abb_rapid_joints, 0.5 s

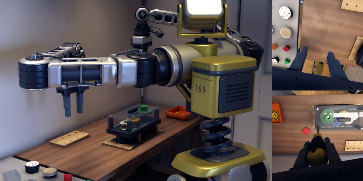R joints 106 19 -90 76 -77 99 21, 495 -72 293, 0 -1 -100, -60 80 -1, 33. L joints 96 81 -91 128 -86 93 -111, 329 316 188, 0 0 -100, 37 -93 0, 46. Torso joints 379. Base. Camera -969 861 600, 83 -51 -24, -52 -85 0
T_ROB_R: MoveAbsJ [106.1,19.0,-89.8,75.7,-76.9,99.2,20.5], vmax, fine, tool0;
T_ROB_R: g_MoveTo 32.8;
T_ROB_L: MoveAbsJ [95.5,80.5,-90.7,127.6,-86.5,93.3,-111.4], vmax, fine, tool0;
T_ROB_L: g_MoveTo 46.3;
Set_torso [379.0];
Set_base [0.0,0.0,0.0];

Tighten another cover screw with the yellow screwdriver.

T_ROB_R: MoveAbsJ [104.2,26.9,-83.9,89.8,-77.3,102.2,-30.5], vmax, fine, tool0;
T_ROB_R: g_MoveTo 22.8;
